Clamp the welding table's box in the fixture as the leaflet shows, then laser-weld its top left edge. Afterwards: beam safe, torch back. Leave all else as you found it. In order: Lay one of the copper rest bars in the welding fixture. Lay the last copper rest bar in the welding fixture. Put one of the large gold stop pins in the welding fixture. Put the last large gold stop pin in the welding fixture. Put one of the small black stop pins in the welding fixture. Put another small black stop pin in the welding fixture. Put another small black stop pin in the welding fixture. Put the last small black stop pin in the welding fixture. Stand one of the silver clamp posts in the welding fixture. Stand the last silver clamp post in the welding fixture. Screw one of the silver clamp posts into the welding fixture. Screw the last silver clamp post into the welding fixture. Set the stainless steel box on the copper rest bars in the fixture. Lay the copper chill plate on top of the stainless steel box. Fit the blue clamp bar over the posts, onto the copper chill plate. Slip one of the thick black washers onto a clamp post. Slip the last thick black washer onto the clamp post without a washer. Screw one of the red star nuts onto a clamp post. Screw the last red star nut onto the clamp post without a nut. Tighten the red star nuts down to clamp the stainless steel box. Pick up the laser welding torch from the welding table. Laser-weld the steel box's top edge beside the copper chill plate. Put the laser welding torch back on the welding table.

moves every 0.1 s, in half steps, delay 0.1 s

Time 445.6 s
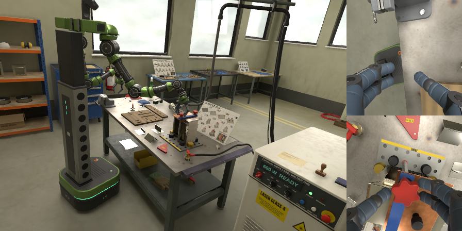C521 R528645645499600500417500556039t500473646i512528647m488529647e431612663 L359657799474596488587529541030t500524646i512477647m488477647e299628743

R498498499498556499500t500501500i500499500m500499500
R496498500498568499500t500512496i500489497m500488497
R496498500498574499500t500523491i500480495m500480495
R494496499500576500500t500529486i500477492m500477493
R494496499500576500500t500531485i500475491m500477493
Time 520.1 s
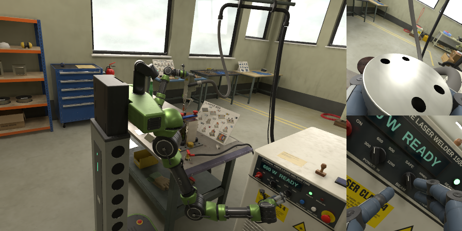C521 R665696485579500561543429444030t500476646i512523647m488523647e544698457 L546582709574528561567468433020t500530644i512496640m488490641e473642640

hold
hold
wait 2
R499500498 L498486491
hold
hold
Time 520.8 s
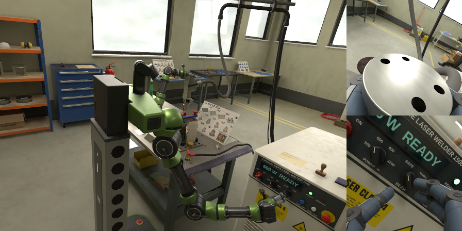C521 R665696485579500561543429444030t500476646i512523647m488523647e544698457 L546582709574528561567468433020t500530644i512496640m488490641e473642640

R518500502t500503499i500498499m500497499 L481488479
R535500507500502500500t500509497i500494498m500493498 L461488467
R547498510t500504499i500498500m500497499 L447488458
R547500512502504500500t500508497i500494498m500493498 L443488455
R540498512t500497501i500501501m500502501 L444488453
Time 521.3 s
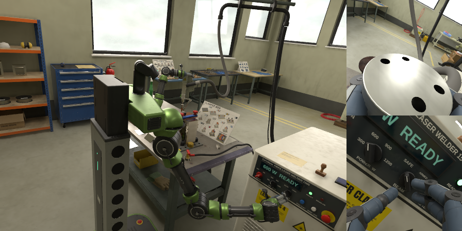C521 R671696487580500560543429444019t500483644i512519646m488518645e550695457 L539582705574528561567468433019t500530644i512497640m488490641e470645640

R535500515t500496502m500502501 L445488455
R529498516 L445488455
R527498515 L447488456
R525498515 L451488459
R523498514 L457490464
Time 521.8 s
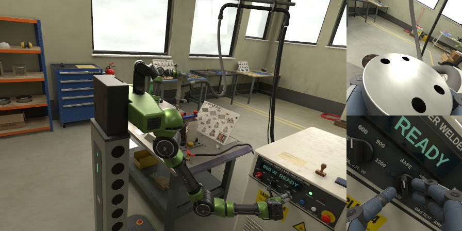C521 R678696491580500560542430443024t500479646i512520646m488519646e555692458 L528582697574528561567468433019t500530644i512497640m488490641e464650640

R516498510
L490490489
L503492497
L509490498
L505490497
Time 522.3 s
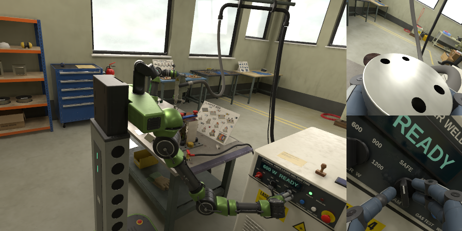C521 R680696493580500560542430443024t500479646i512520646m488519646e557690459 L526582695574528561567468433019t500530644i512497640m488490641e463651640

L501488494
hold
hold
hold
Rt500505500i500496500m500496500 L496492491
L495494486
